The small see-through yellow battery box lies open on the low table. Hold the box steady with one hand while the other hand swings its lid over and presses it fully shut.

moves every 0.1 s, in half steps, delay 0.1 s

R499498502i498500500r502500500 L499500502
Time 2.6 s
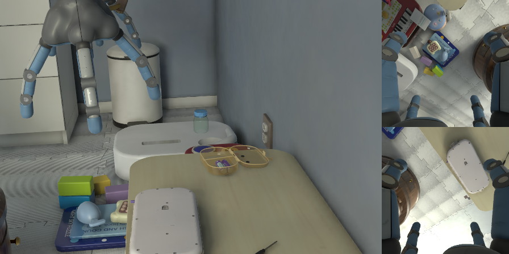C520 R456563464504600506523505403195t500390679i609500679m500609679r391500679e381504386 L435563582504600496507496400195t500610679i610500679m500390679r390500679e367504505

Ri492500502r501500499
Ri484500505r501500499
Ri484500504r503500500
Ri483500504r505500501
Ri483500503r505500501
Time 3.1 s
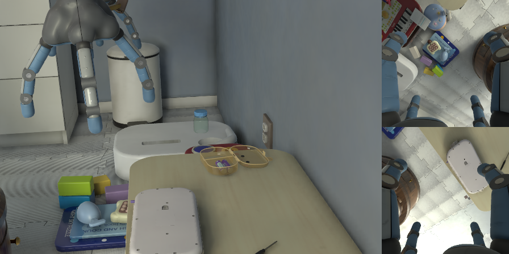C520 R456563464503600506523505403195t500390679i595500683m500609679r393500678e381504386 L435563582504600496507496400195t500610679i610500679m500390679r390500679e367504505

Ri483500502r505500500
Ri483500501r504500500
Ri483500500r504500500
Ri483500500r505500500
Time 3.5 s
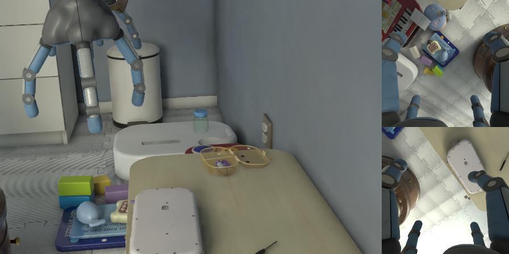C520 R456563464503600506523505403195t500390679i575500686m500609679r400500679e381504386 L435563582504600496507496400195t500610679i610500679m500390679r390500679e367504505

Ri484500499r505500500
Ri484500498r505500500
Ri484500497
Rt500499500i484500497
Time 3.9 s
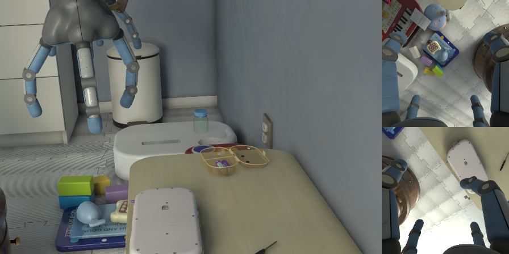C520 R456563464503600506523505403195t500390679i554500685m500609679r406500679e381504386 L435563582504600496507496400195t500610679i610500679m500390679r390500679e367504505

Rt500498500i484500496
Ri485500495
R497496501t500498500i485500495
Ri485500494
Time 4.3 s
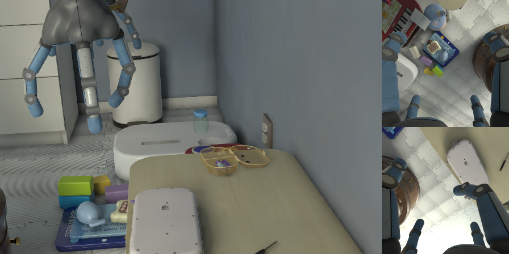C520 R456563464503600506523505403195t500388679i534500680m500609679r407500679e381504386 L435563582504600496507496400195t500610679i610500679m500390679r390500679e367504505

R497498501t500499499i486500493
Ri486500493
Ri487500492
Rt500499500i487500492 Lt500501499i498500500m500502500r502500500
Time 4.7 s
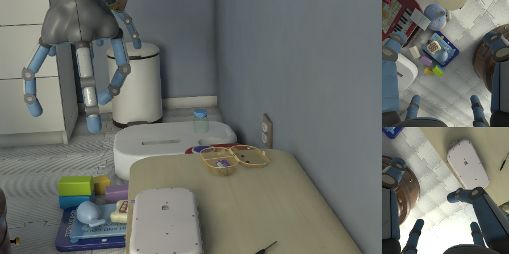C520 R456563464503600506523505403195t500387678i517500672m500609679r407500679e381504386 L435563582504600496507496400195t500610679i610500679m500390679r390500679e367504505

Ri487500491 Lt500484505i484500505m500516505
Rt500498500i488500491 Lt500475508i484500505m500516505r503500500
Ri488500490 Lt500475507i484500504m500516504r503500500
Ri489500490 Lt500474504i483500503m500517503
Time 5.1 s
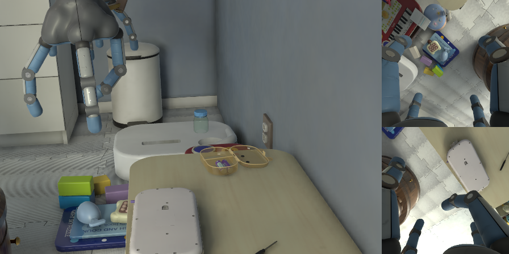C520 R456563464503600506523505403195t500386678i500500662m500609679r407500679e381504386 L435563582504600496507496400174t500595684i598500682m500402682r393500679e367504505

Ri490500489 Lt500474502i483500502m500517502
Ri490500489 Lt500474501i483500502m500517502
Ri491500489 Lt500478500i484500501m500516501
Ri491500488 Lt500481499i486500501m500514501
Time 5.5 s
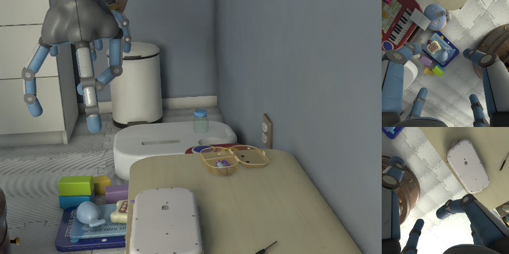C520 R456563464503600506523505403195t500385678i487500648m500609679r407500679e381504386 L435563582504600496507496400120t500561688i578500686m500422686r395500679e367504505

Ri492500488 Lt500482498i487500500m500513500
Ri493500488 Lt500482497i488500500m500512500
Ri494500488 Lt500482497i488500500m500512500
Ri496500490 Lt500482496i489500500m500511500
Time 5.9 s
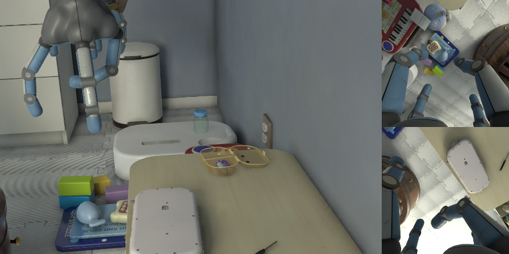C520 R456563464503600506523505403195t500385678i477500634m500609679r407500679e381504386 L435563582504600496507496400078t500536686i561500686m500439686r395500679e367504505

Ri498500492 Lt500482495i489500500m500511500
Ri499500494 Lt500485495i489500499m500511499
Ri500500494 L497498501i489500499m500511499
Ri500500495 Li489500499m500511499
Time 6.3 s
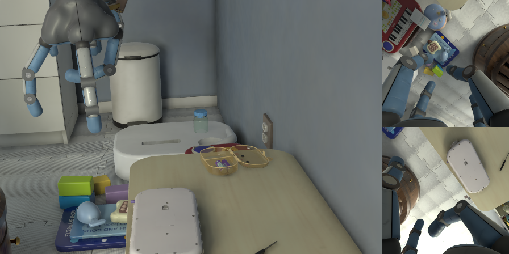C520 R456563464503600506523505403195t500385678i473500623m500609679r407500679e381504386 L435563582504600496507496400041t500513680i547500686m500453686r395500679e367504505

Ri501500495 Li489500499m500511499
Ri501500495 Li489500498m500511498
Ri501500496 Li488500497m500512497
Li488500497m500512497
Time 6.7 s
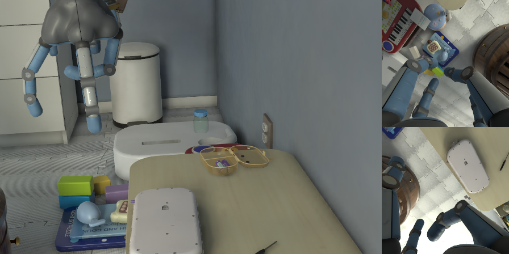C520 R456563464503600506523505403195t500385678i474500616m500609679r407500679e381504386 L435563582504600496507496400024t500509679i534500685m500466685r395500679e367504505

R503498502500498496500i500500499 L507500500499500497500i489500497m500511497
R514498504499496490500 L524500495499502495500t500497498i489500497m500511497
R525498505497494485500 L541502489500504493500t500496497i492500497m500508497
R533500508496492479500 L556504487502506489500i495500498m500505498
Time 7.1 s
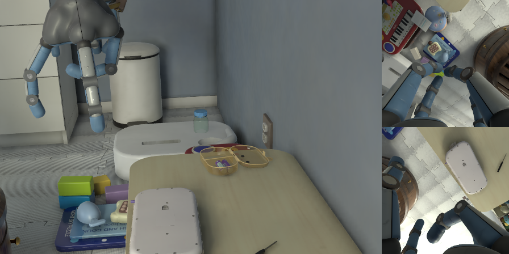C520 R457563464507600506524504403195t500385678i474500614m500609679r407500679e381503386 L438563581506600496506495400009t500509678i520500681m500480681r395500679e368504505

R540500512496490472500 L569504485501506487500t500498498
R545500515496488467500e505492491 L580502482499506486500
R545500517494486466500t500499500 L588504480499506486500
R546500520495486465500 L589504478500506484500
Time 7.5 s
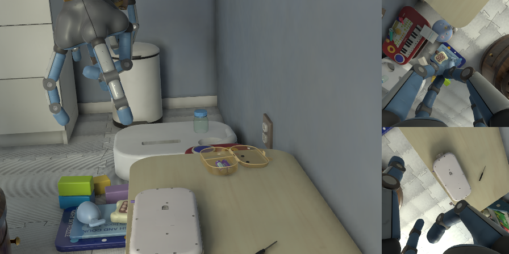C520 R467563466525597504531496405195t500385678i474500613m500609679r407500679e382502385 L453564578514599496501495400002t500506676i516500679m500484679r395500679e372502505

R543500525495488465500 L589504478500506484500
R541500529495488465500t500501500 L589502478500506484500
R539502532495486465500e502502504 L589504478500506484500
R537502536495486465500e501502505 L589504478499506486500
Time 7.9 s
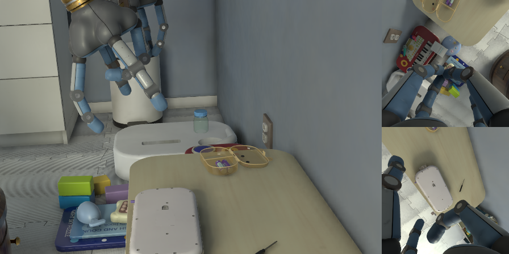C520 R478563471548588503538483409195t500384678i474500613m500609679r407500679e382503385 L473565573523597495496495400002t500506676i516500679m500485679r395500679e379499507

R537502540495486465500e499508513 L591504479499506486500
R534502545495486465500e498514520 L591504479500506484500
R532502549496486463500e498518524 L589504478500506484500
R529502554496486463500 L589502478499506486500
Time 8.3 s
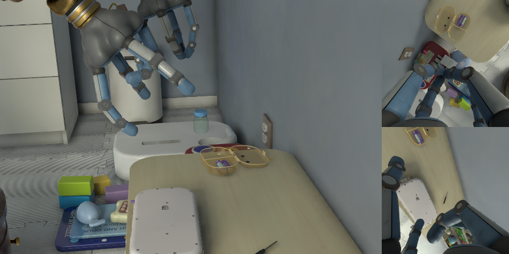C520 R487564480568573506541469414195t500385678i474500613m500609679r407500679e383504388 L493566568532595493491496401001t500506676i516500679m500485679r395500679e388495510

R530502559497486466500 L589502478499506486500
R530504564497486466500 L589504478500506484500
R528504572495486465500e499524553 L589504478500506484500e545474526
R526504578495486465500e503524562 L588504480498506483500
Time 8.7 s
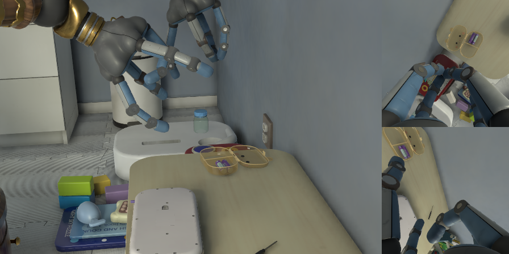C520 R495564492583554512540456419195t500385678i474500613m500609679r407500679e382509396 L514567563540591491485497401001t500506676i516500679m500485679r395500679e397491515

R528506586495486465500e504526572 L589502478498506483500
R530506592497486466500e510524582 L588504480500506484500
R529504589497488470500e517516582 L583502481499506486500
R526504578497490477500e527508573 L572502484499506486500
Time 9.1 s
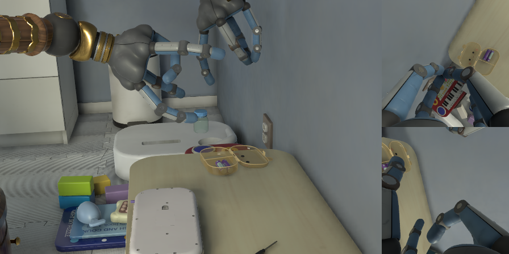C520 R502565510593532519535444425195t500385678i474500613m500609679r407500679e384514412 L534569558549587489480498402001t500506676i516500679m500485679r395500679e407485523

R522504561499494486500e530500559 L556500487498504487500
R519500546501496491500 L541498489500504488500
R517498531 L528498491
R512498519 L519498495499502495500
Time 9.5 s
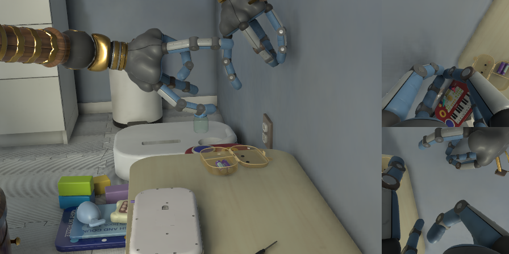C520 R508565524595521523532439428195t500385678i474500613m500609679r407500679e389515425 L548569555555582486477499403001t500506676i516500679m500485679r395500679e414480531

R507498511 L510496499
hold
L498498499501500498500
hold
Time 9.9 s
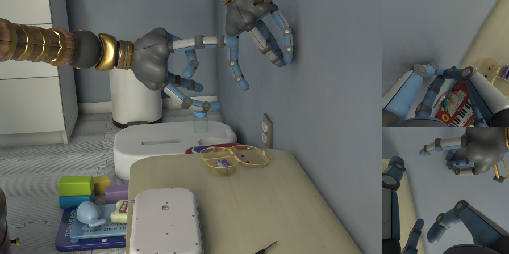C520 R510565527595521523532438428195t500385678i474500613m500609679r407500679e392514428 L551569554557581485476499403001t500506676i516500679m500485679r395500679e416479533

hold
R497502501 L497502501
R497512501e503512502 L497512501e506510510
R498526499e504528500 L497524501e505526507
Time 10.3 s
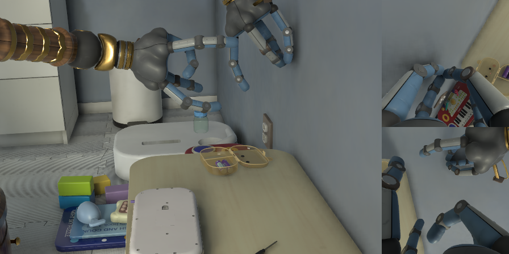C520 R510566527595521524532439428195t500385678i474500613m500609679r407500679e392514428 L551570554557581486476500403001t500506676i516500679m500485679r395500679e416480533

R500538500e503538502 L497536501e505538507
R500546500e503540506 L498546499e505540515
R497550501e502540508 L498550499e506540517
R498544499e502540504 L497544501e506538513
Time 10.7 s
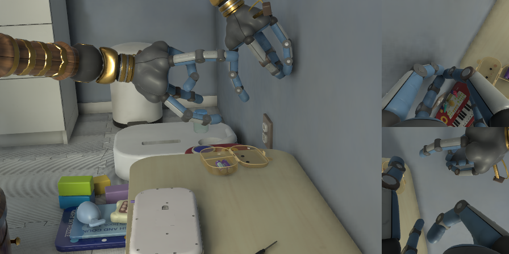C520 R510574527595521524532439428195t500385678i474500613m500609679r407500679e392521428 L551578554557581486476500403001t500506676i516500679m500485679r395500679e416487534

R498538499e503540502 L498536503e505538507
R498536499e503540502 L497534501e505538507
R498538499e503538502 L498536499e504538509
R500538500e503538502 L498538499e506538510
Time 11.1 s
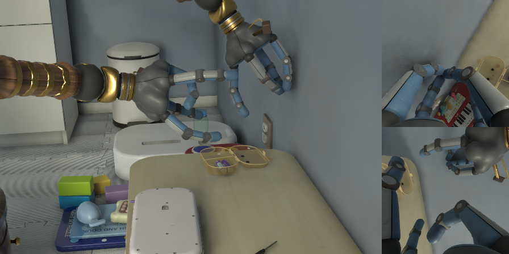C520 R510583527595521524532439428195t500385678i474500613m500609679r407500679e392531428 L550588554557581486476500403001t500506676i516500679m500485679r395500679e416496534

R500536500e503540502 L497536501e505538507
R497536501e503540502 L497536501e505538507
R497538501e503540502 L497536501e504538509
R498538499e502540504 L497538501e504538509
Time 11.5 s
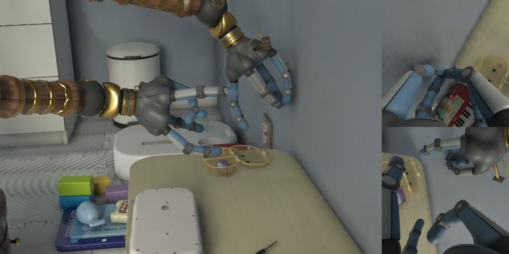C520 R510592527595521524532439428195t500385678i474500613m500609679r407500679e392539428 L550596554557581486476500403001t500506676i516500679m500485679r395500679e416505534

R500534500e502538501 L497534501e505536507
R500524500e504538498 L498524499e504534500
R498512499e504522498 L498510499e503520502
R498502499e503506499 Le503506506
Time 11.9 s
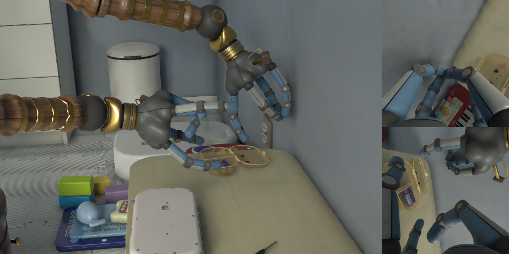C520 R510600527595521524532439428195t500385678i474500613m500609679r407500679e392548428 L550604554557581486476500403001t500506676i516500679m500485679r395500679e416513533

hold
hold
hold
R514500508498504499500t500497499 L502496501500502500500t500499499
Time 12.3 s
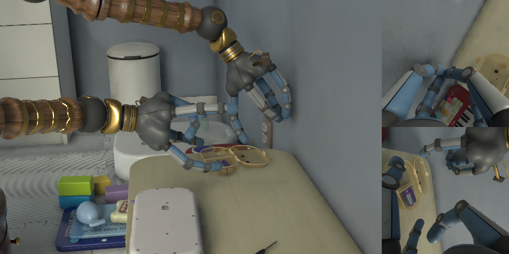C520 R510600527595521524532439428195t500385678i474500613m500609679r407500679e392549427 L550604554557581486476500403001t500506676i516500679m500485679r395500679e416514533

R529504517497508498500 L508492502
R540512523498510499500 L514492504500504500500
R544518523498508499500 L517496503500506500500t500499499
R537526517498504499500 L520500502498506499500i499500500
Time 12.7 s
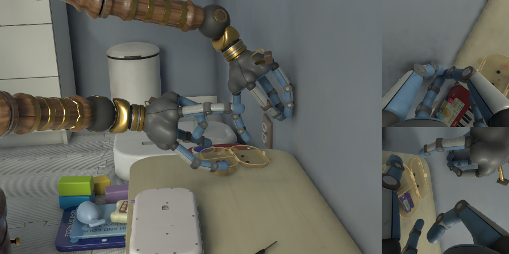C520 R516602530596520519527437427195t500382677i474500613m500609679r407500679e397547435 L552603554557581485474500403001t500505675i515500679m500485679r395500679e418513536

R522534506t500500499 L522502501500504500500
R513534501t500498499 L525504501499504502500t500497498
R512528500t500498499 L525506501
R511522497t500496498 L527506497500500504500
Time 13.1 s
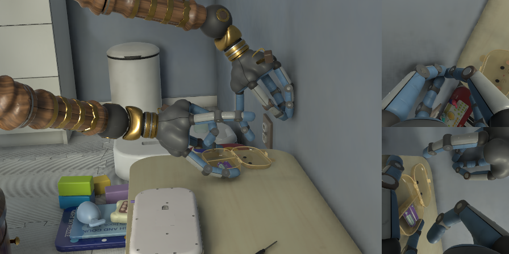C520 R521607533597519517526437426195t500383677i474500613m500609679r407501679e402544445 L554603555558580481469500405004t500508676i511504679m500485679r395500679e419512541

R510520494t500496498r501497500 L526506495
R509518496r501495499 L525506496i502498500
R506516497492504498500r500495499 L525500501
R505516496r498495499 L525496501501496510500t500494497m500501500
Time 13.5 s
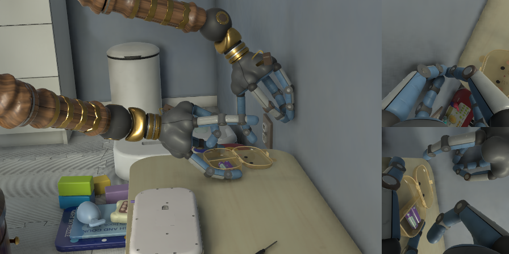C520 R522608533596521519528440425195t500385678i474500613m500609679r409503679e403543445 L555604554559578480467501406006t500510677i511506679m500485679r395500679e420511543

Rt500496498r496495499 L524494502
L523492504t500494497m502500501
Lt500496499i501496499m503498501
R500516496 L520490502499494509500t500497500m503497501
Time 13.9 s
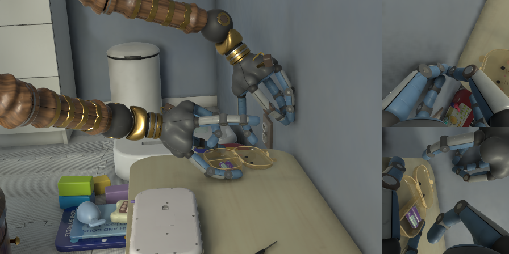C520 R523608533596522519529441425195t500385678i474500613m500609679r409503679e403543445 L555605554558579480466501406006t500512678i512509680m499487679r395500679e421511544

R499510495492502493500 L510488499499498509500m504496501
R495504493492498493500 L499482497499502509500
R491500492492496493500e502498489 L491478492499506506500
R484496491492494493500 L486474492500510504500t500499500i500499499m497501500
